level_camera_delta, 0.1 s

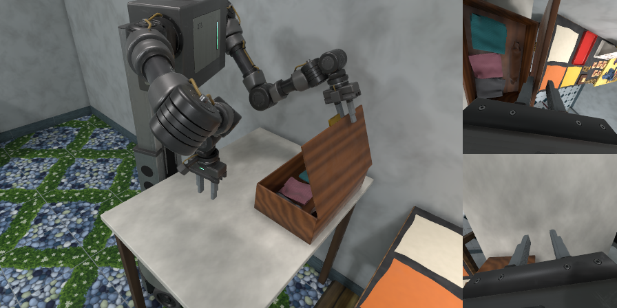R -52 630 697, 0 100 0, -83 0 55, 40. L 427 477 922, 37 86 -35, 62 -50 -60, 27. Base. Camera 822, 2 57 82, 100 -4 0

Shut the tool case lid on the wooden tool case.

R500500500 L497502504499500499499 B500500500
